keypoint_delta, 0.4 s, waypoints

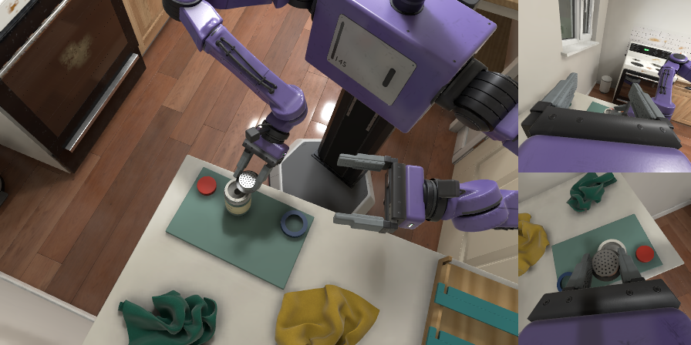R -2 825 344, -44 69 -58, -80 0 60, 47. L 158 553 215, -99 7 15, 15 0 99, 94. Base. Camera 992, 3 92 40, 100 -3 0

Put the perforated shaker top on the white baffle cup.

R473511486496500502503501496 L500500500 B500500500
